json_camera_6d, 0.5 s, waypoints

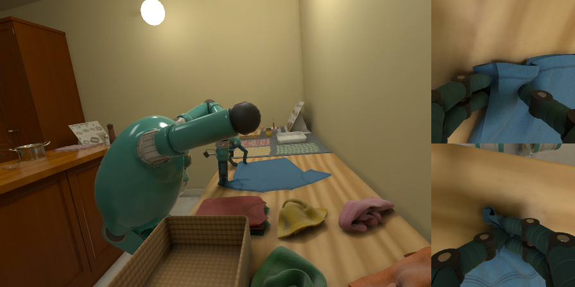R 35 158 1014, 4 98 18, 0 -19 98, 0, tips 0 -4 144, 12 8 146, -12 9 146. L 135 104 1281, 39 91 16, 92 -39 -1, 29, tips 0 24 145, 12 -21 146, -12 -22 146. Base. Camera 1156, -12 -98 -18
{"right": {"position": [0.035, 0.158, 1.014], "rotation": [-0.999, 0.041, 0.011, 0.003, -0.185, 0.983], "gripper": 0.000, "thumb": [0.000, -0.004, 0.144], "index": [0.012, 0.008, 0.146], "middle": [-0.012, 0.009, 0.146]}, "left": {"position": [0.135, 0.104, 1.281], "rotation": [-0.051, -0.154, 0.987, 0.919, -0.394, -0.014], "gripper": 0.029, "thumb": [0.000, 0.024, 0.145], "index": [0.012, -0.021, 0.146], "middle": [-0.012, -0.022, 0.146]}, "base": [0.000, 0.000, 0.000]}

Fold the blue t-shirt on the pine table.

{"right": {"position": [0.035, 0.158, 1.014], "rotation": [-0.999, 0.041, 0.011, 0.003, -0.184, 0.983], "gripper": 0.000, "thumb": [0.000, 0.023, 0.125], "index": [0.012, -0.017, 0.133], "middle": [-0.012, -0.014, 0.134]}, "left": {"position": [0.114, 0.108, 1.302], "rotation": [-0.007, -0.177, 0.984, 0.970, -0.239, -0.036], "gripper": 0.034, "thumb": [0.000, 0.024, 0.145], "index": [0.012, -0.032, 0.149], "middle": [-0.012, -0.022, 0.146]}, "base": [0.000, 0.000, 0.000]}
